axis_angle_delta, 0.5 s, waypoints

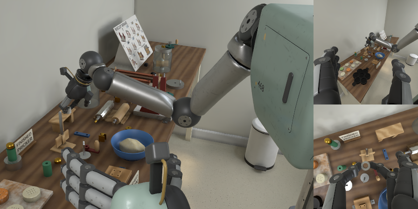R 645 -489 202, 41 -26 -87, -54 -84 0, 14, tips 0 -17 144, 23 78 145, 0 15 145, -23 79 145. L 439 224 504, 29 -95 -13, -95 -27 -11, 126, tips 0 76 145, 23 -74 147, 0 -74 147, -23 -74 147. Base. Camera 438 580 792, -10 -88 -47, -100 8 6

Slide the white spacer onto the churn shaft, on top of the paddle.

right position: 0.3 -1.0 0.0; rotation: 0.06 -0.28 0.96 1.2; gripper: 0.0; thumb: 0.0 2.0 -0.9; index: 0.0 0.0 0.0; middle: 0.0 -2.9 -1.5; ring: 0.0 0.0 0.0
left position: 0.0 0.0 0.0; rotation: 0.15 -0.95 -0.26 0.1
base: 0.0 0.0 0.0
